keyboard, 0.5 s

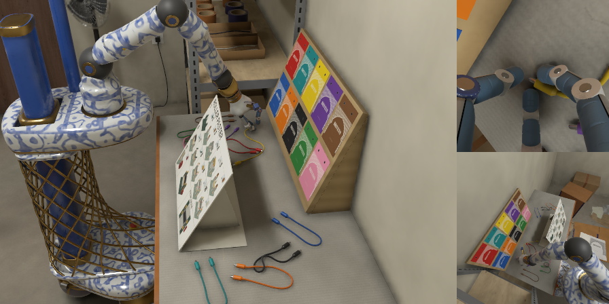R 92 943 1542, 48 87 14, -83 50 -26, 19, tips 0 -19 146, 14 6 150, -17 7 149. Base. Camera 963, 0 57 82, 100 1 0

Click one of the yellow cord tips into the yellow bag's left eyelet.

> a3 r11 s1 index -5 -5 -3 middle 15 -11 -4
